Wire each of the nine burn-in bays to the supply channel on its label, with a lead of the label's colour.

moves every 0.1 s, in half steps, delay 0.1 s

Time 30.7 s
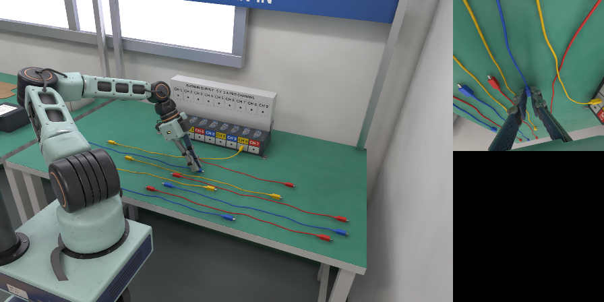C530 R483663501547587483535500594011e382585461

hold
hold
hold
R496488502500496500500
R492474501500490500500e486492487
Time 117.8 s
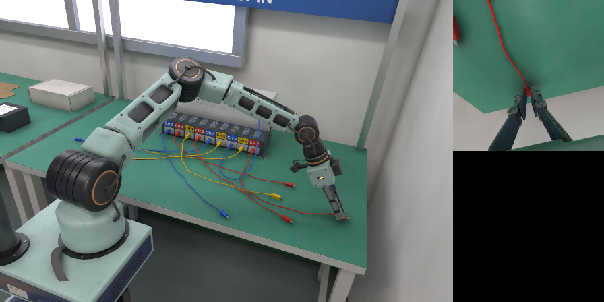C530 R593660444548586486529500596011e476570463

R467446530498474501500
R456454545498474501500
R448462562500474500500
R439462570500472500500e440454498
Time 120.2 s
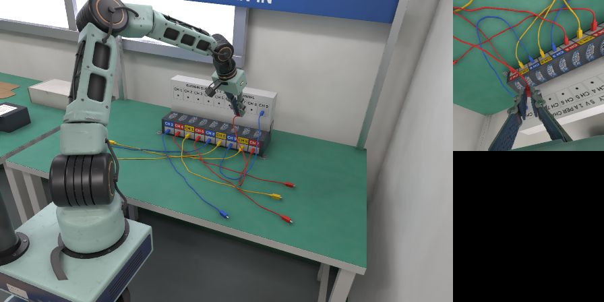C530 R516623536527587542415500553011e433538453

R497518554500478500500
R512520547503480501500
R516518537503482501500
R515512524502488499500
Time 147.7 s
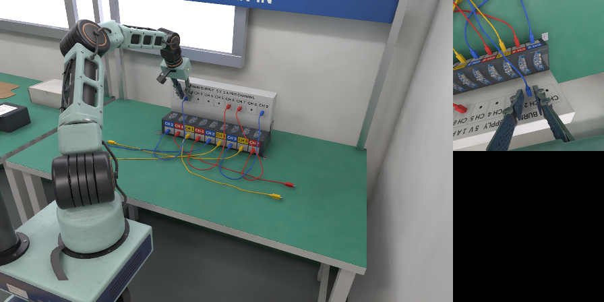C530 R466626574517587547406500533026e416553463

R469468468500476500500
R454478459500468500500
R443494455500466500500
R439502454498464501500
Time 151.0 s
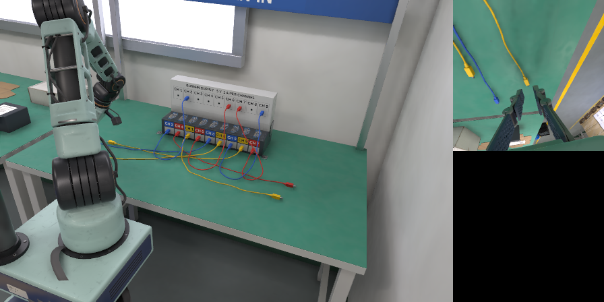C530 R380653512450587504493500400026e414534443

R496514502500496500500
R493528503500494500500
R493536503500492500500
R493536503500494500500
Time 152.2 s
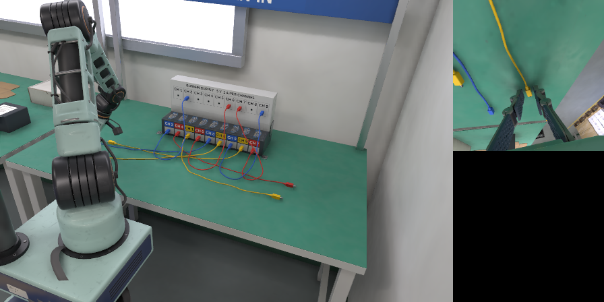C530 R379664513450587501499500400026e413540451

hold
hold
hold
hold
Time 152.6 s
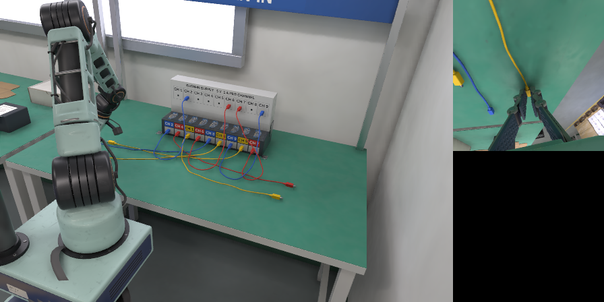C530 R379664513450587500499500400011e413540451

hold
hold
R502490499500504500500
R506478498500510500500
R512460497500518500500
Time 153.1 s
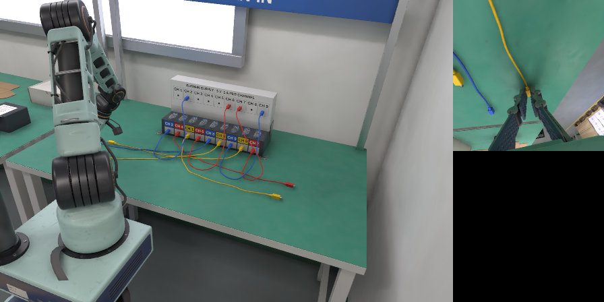C530 R379663513450587502497500400011e414538449

R521448498500526500500e504462455
R540448502500528500500
R560452507498530501500
R579460512498530501500
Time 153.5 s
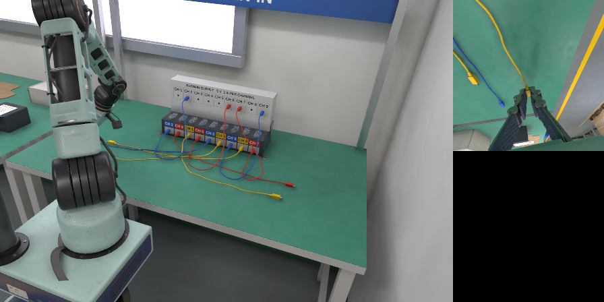C530 R385652513452587512477500403011e417530440

R593464514499528498500
R598466514499528498500
R600464515500530500500
R600464515500532500500e522484480
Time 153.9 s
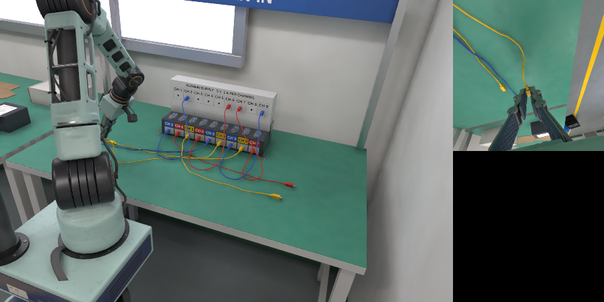C530 R405644516455587522457500410011e424526434

R600464515500530500500e516488482
R596466515500530500500
R600464515499530498500
R599462516499530498500
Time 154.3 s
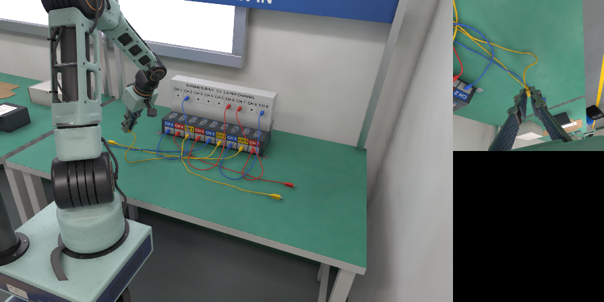C530 R427636519461587532437500423011e428523430

R597464517500530500500
R598466514500530500500
R600464515500530500500
R600470515500530500500e510502509
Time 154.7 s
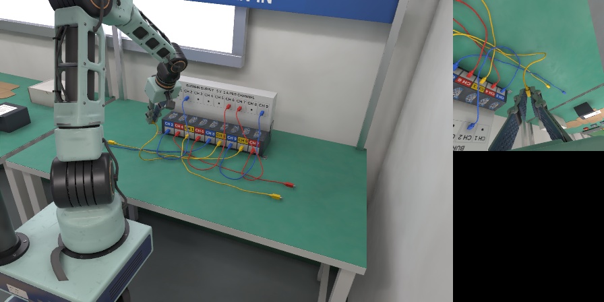C530 R449628522469587539421500439011e433522429

R601478517500532500500e509506516
R599486518500532500500e512510519
R603492516501532497500e515514524
R604496518501532497500
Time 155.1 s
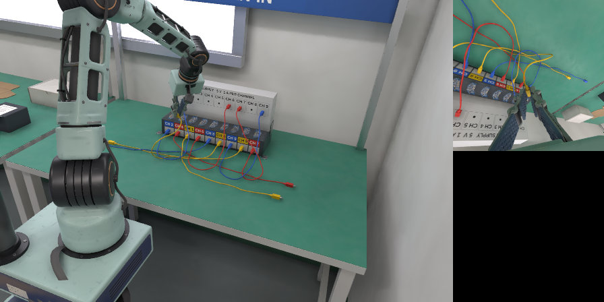C530 R471624526479587545409499459011e435525434

R602498519500532500500
R604498518500532500500
R604498518502532499500
R604498518502534499500e520528537
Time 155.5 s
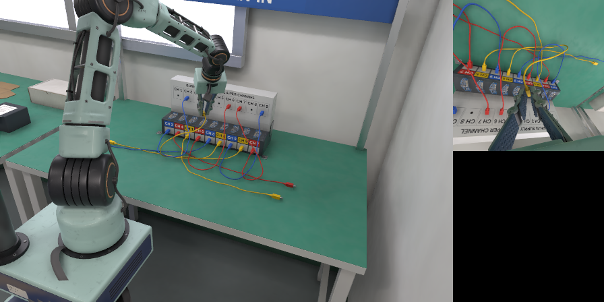C530 R494623530490587548402499482011e441530442

R601500517501534497500e521532539
R599500518501532497500e525534537
R596500520502530499500e528536536
R576504524502528499500
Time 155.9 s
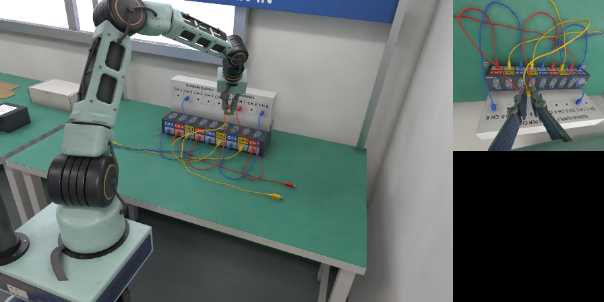C530 R516623534503587549400500507011e447538450

R552510530500526500500
R532516539499526498500
R521522543499526498500
R511518536502522499500
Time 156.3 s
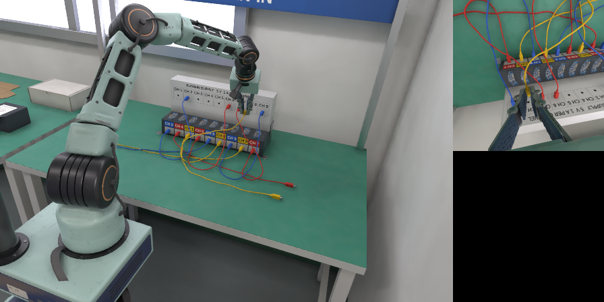C530 R526626541512587547403500526011e448546458

R508512525502514499500
R505504511
R502502504
hold
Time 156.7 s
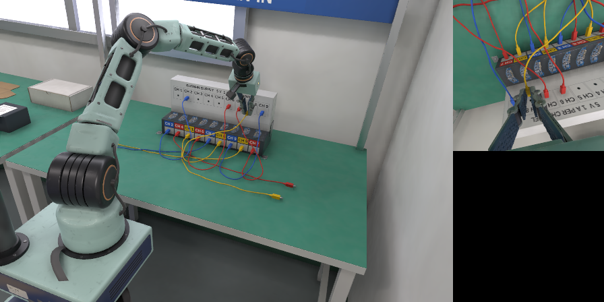C530 R528628545517587546406500535011e448548460

hold
R500500500
hold
R501500502500502500500
R506500508
R509500516
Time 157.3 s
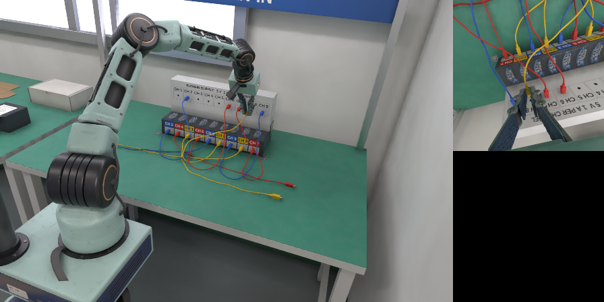C530 R528628546517587546406500535011e448549461

R511500519
R509500520
R509500520
R508500523
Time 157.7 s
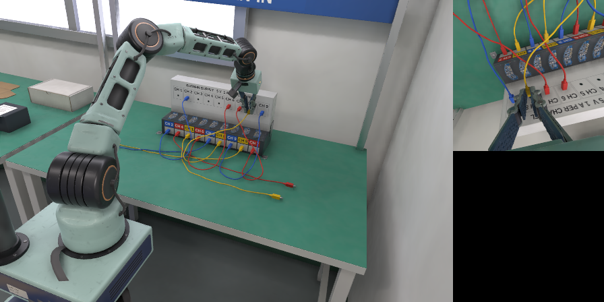C530 R530628550517587546406500535011e451553463

R509498526
R511498530
R511498530
R507498521
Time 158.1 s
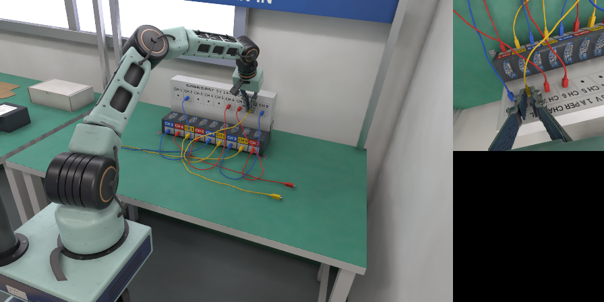C530 R531628552516588544406499535011e454557464

R503498512
R499498503e481488497
R499498498e482490499
R498498496e490492498
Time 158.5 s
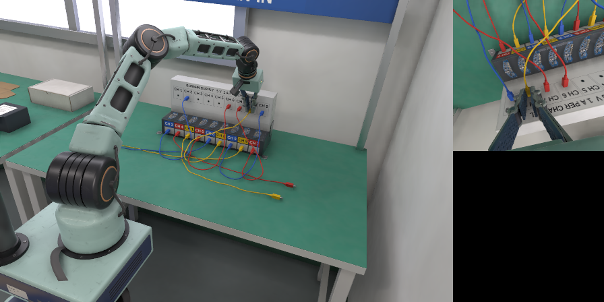C530 R531628552517587546406500535011e452555464

Re497494497
hold
hold
R499498498500500500515
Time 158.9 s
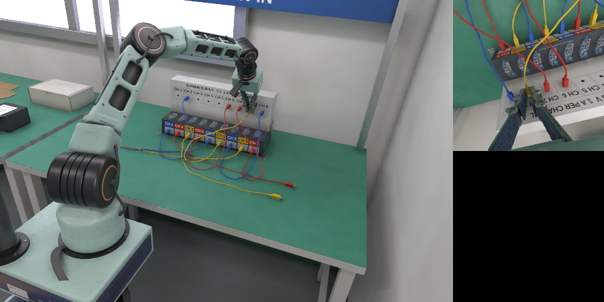C530 R531628552517587546406500535011e451554464

hold
hold
R497500499
hold
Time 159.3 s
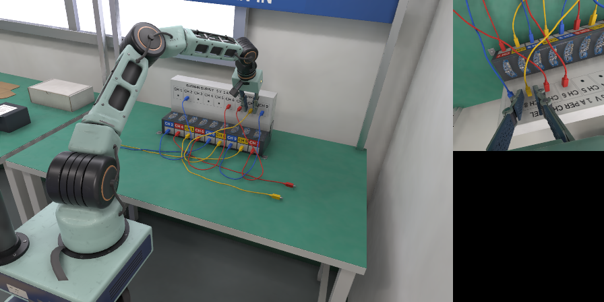C530 R531628551517587546406500535026e451554464

hold
R499494498500502500500
R497482493500504500500
R498472479500510500500
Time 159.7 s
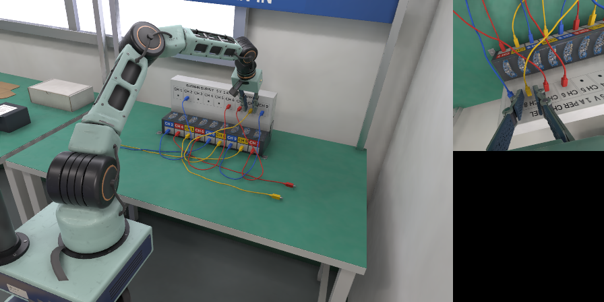C530 R531626551518587546407500537026e450553463

R499468463500520500500
R504474448500528500500
R508488438500534500500
R512502432498538501500
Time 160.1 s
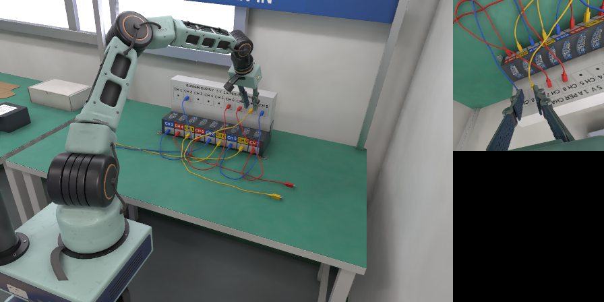C530 R531621540527587542416500554026e442546459

R514504431498538501500
R514504431498538501500e458496499
R515502428498538501500e460502502
R513504434498538501500
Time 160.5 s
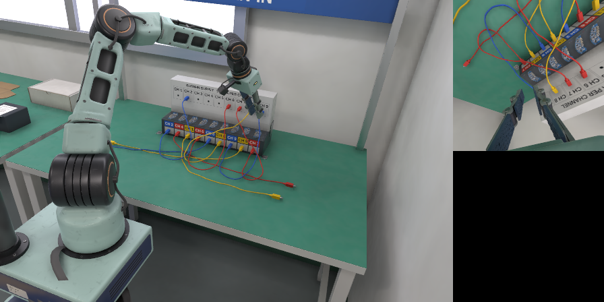C530 R534622525537587533434500575026e434544458

R514504433500540500500
R515504433499538498500
R514504433497538499500
R516508432498538501500
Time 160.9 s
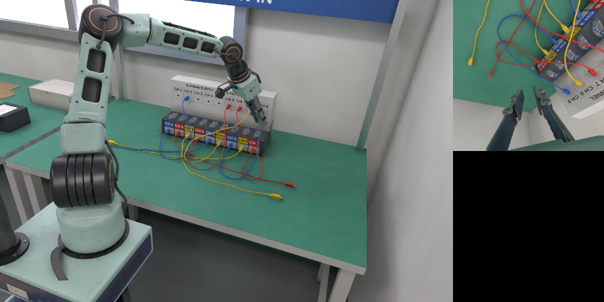C530 R537622510546587521459500591026e427546459

R516516432498538501500e482526519
R516530430498538501500e484534524
R513544435500538500500e489538524
R516554432500538500500e495542528
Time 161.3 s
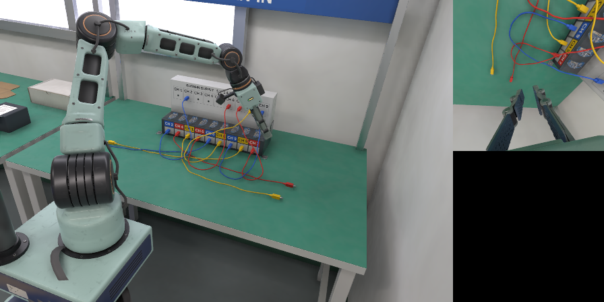C530 R540628495549587507486499599026e424552463

R516560432497538499500e500546530
R516564430497538499500e506548530
R516564430500538500500e511550530
R515560435500536500500
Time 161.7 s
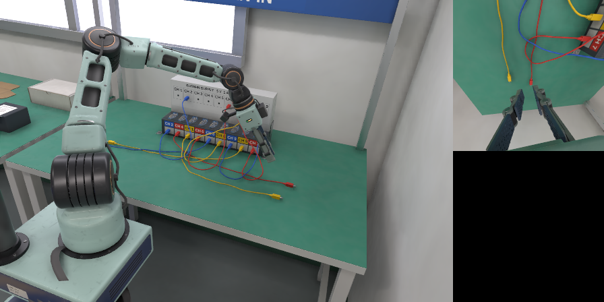C530 R544641480550586493515500599026e425562469

R515558439498534501500
R512546451500526500500
R508528468500518500500
R504514483500510500500
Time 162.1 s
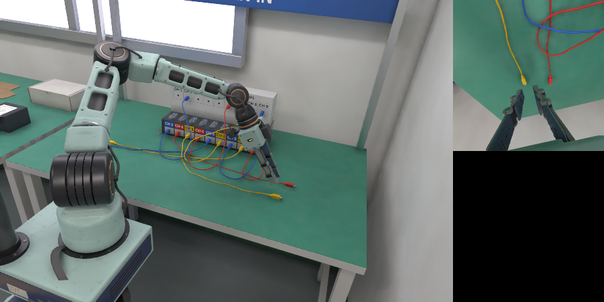C530 R547651469547586483535500594026e429569473

R502508495
hold
R499500498
hold
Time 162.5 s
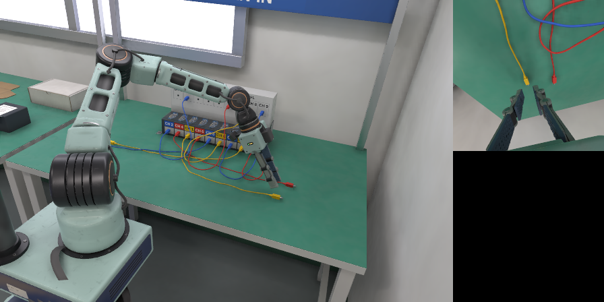C530 R547652469547586482536500593026e429570474

hold
hold
R500508500
R502516499
R504528498500498500500
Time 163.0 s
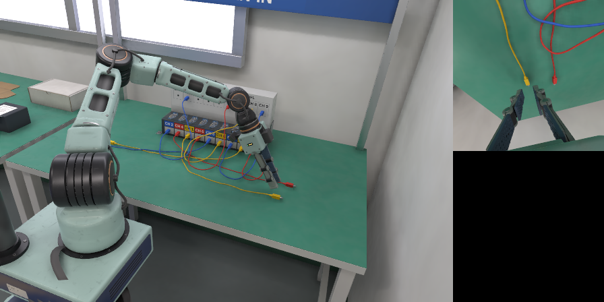C530 R547654468547586482536500593026e429571474

R506536498
R504536498500498500500
R502530499
R500524500
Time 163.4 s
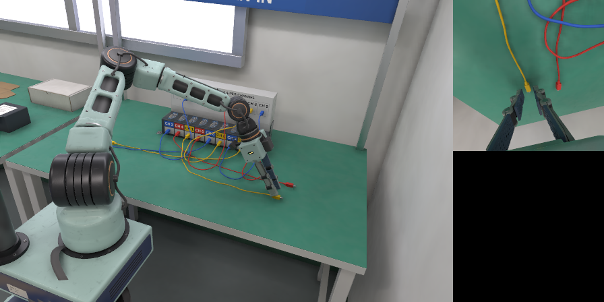C530 R548661468547586482535500594026e431573475

R500516500e500514504
R500508500
hold
R500500500
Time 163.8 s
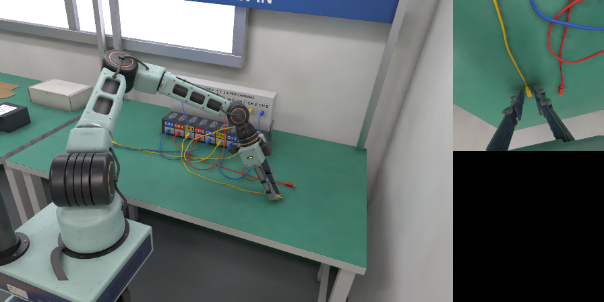C530 R548663468547586483535500594026e431575476

R500500500500500500474
hold
hold
hold
hold
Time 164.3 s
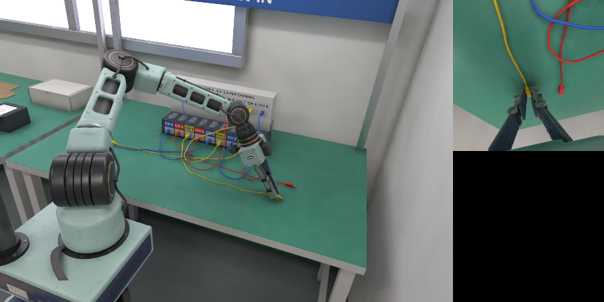C530 R548663468547586482535500594011e431575476

hold
hold
hold
R496488502500494500500
R493474503500488500500
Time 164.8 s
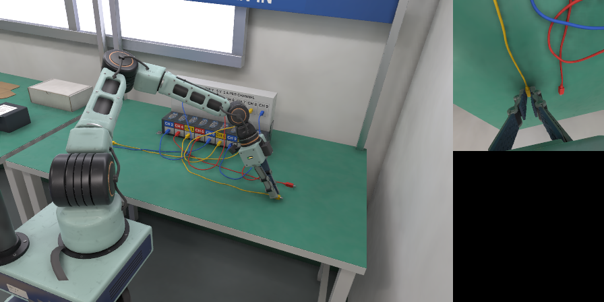C530 R548663468547586483534500594011e431573475

R486456504500482500500
R480444509500478500500
R466444523500476500500
R452450540498476501500
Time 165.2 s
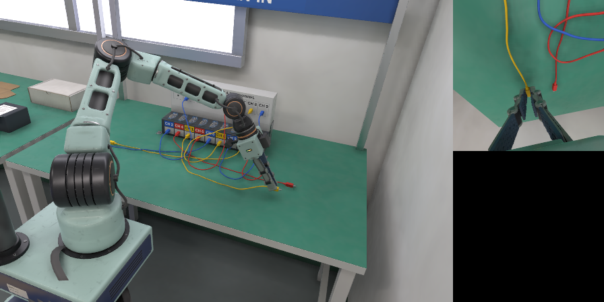C530 R544653470549586490520500598011e426561469

R441452554498476501500e439474474
R435454561500476500500
R432454564500476500500
R431452567500476500500
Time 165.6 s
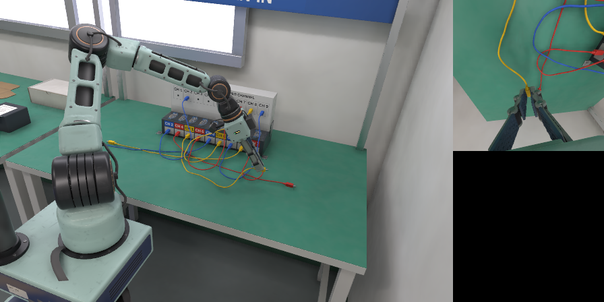C530 R531643482550586499501500600011e412555463

R431454567500474500500
R431454567500474500500e453482468
R431454567500474500500e457486471
R431456567501474502500e463486470
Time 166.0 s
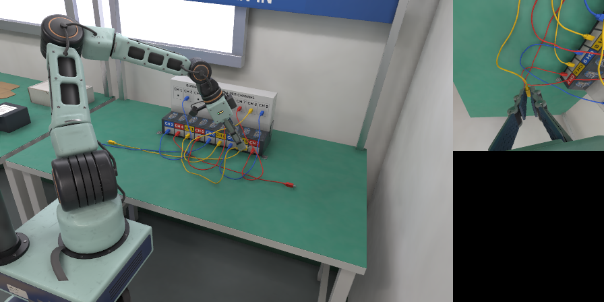C530 R516632496550586509483500598011e401551455

R430460570501474502500e469486470
R428468570500474500500
R426480571500472500500
R423488575500470500500
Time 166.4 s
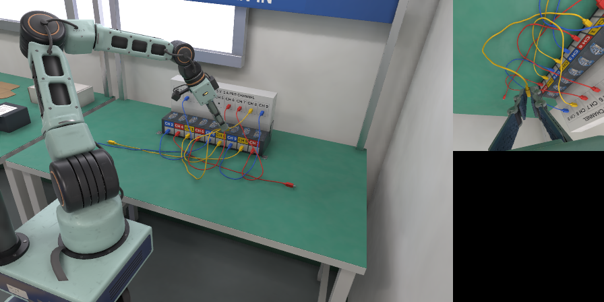C530 R500624511547586518463500593011e395549449

R425494574501472502500
R425498574501472502500e486502493
R425500574500472500500
R423500575500472500500
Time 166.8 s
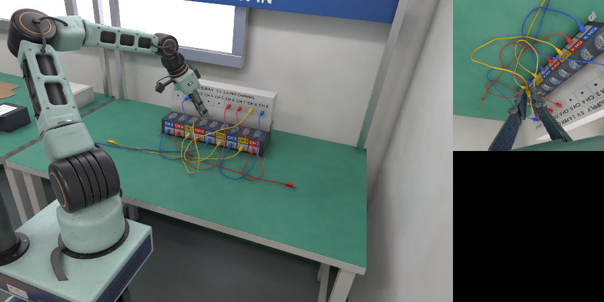C530 R484623528542587527444500583011e392549448

R423500575501470502500
R423498575501470502500
R427498573503472501500e501508506
R427498573503472501500e500512511
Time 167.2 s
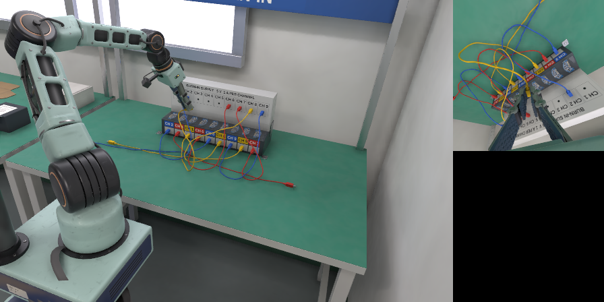C530 R467623544535587535428501569011e392550449

R427498573503472501500
R432498571500472500500
R449502563500474500500
R468508557501476502500
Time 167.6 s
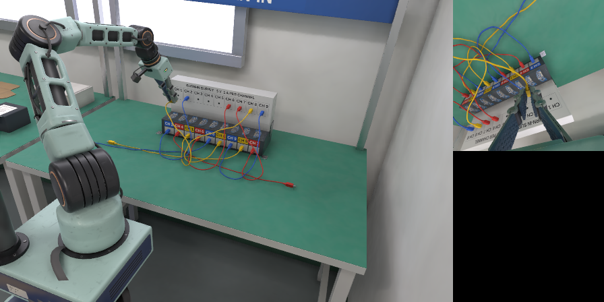C530 R452623560527587541415501553011e394553453

R494514553503478501500
R512518549503480501500
R517518540503484501500
R516512526501488502500e523514518
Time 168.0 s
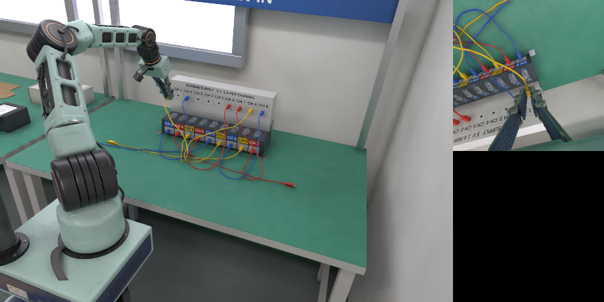C530 R451627571520587545408500539011e402556460

R507506512e511510510
R502504506500498500500
hold
hold
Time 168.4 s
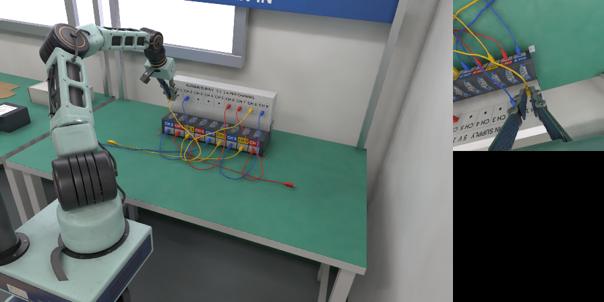C530 R453628573517587546406500535011e404558461

hold
hold
R506498508502498499500
R512498517
R513500520
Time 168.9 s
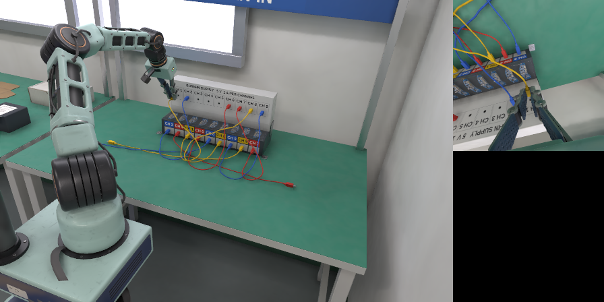C530 R454628575517587547406500535011e406558462

R511500519
R510498522
R510500524
R510498528
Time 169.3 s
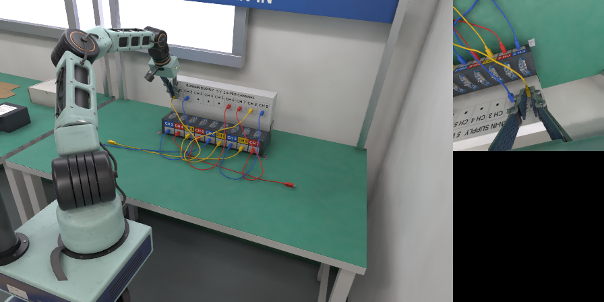C530 R456628579517587546406500535011e410562466

R510498528
hold
hold
R504498514
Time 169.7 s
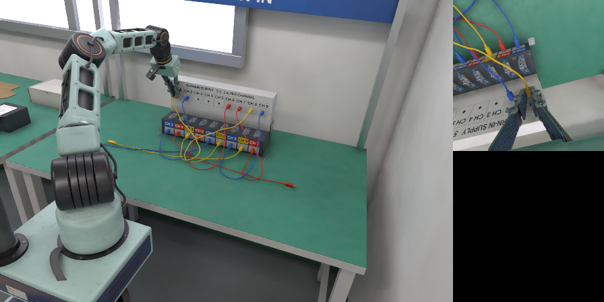C530 R456628580516588544406500535011e412564468

R502498504
R500498500
R499498498
hold
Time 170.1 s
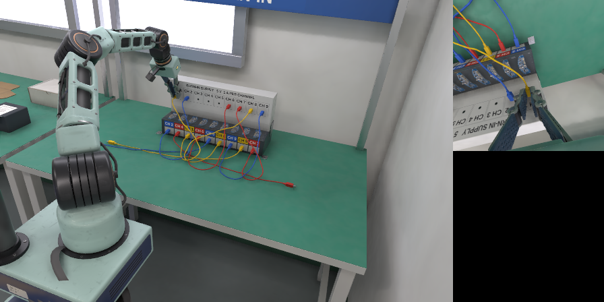C530 R456628580517587547406500535011e410561466

hold
R500496500500500500515
hold
R499498498
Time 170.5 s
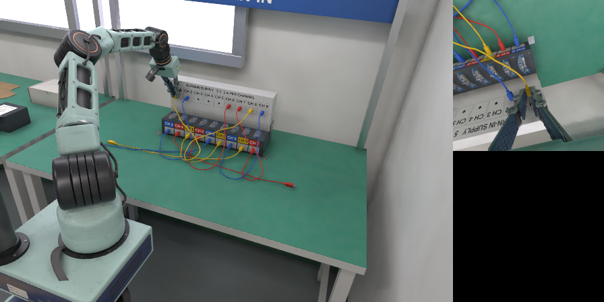C530 R456628580517587547406500535021e410561466

hold
R499500498
R498490496500498500500
R495478489500494500500
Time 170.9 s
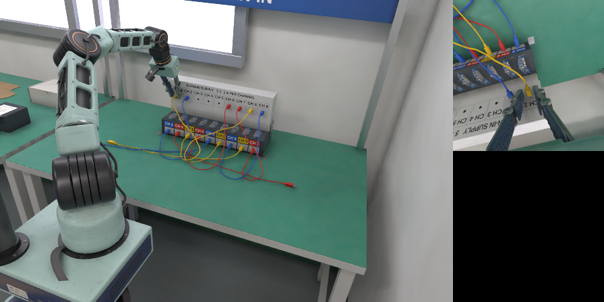C530 R456627579517587547406500534026e410561465

R483470481500486500500
R467468475500478500500e487460469
R449480472500470500500e483460466
R438498472500466500500
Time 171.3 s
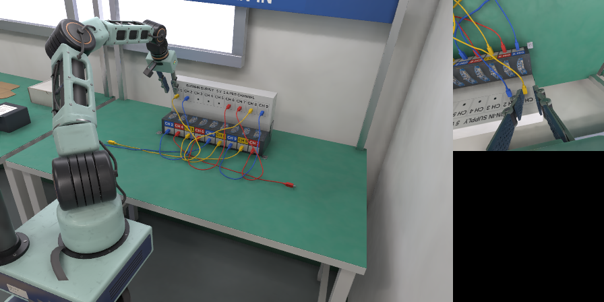C530 R449621574509586549402500519026e407552459

R432508473499464498500
R432508473499464498500
R431512471500464500500
R433516472498464501500
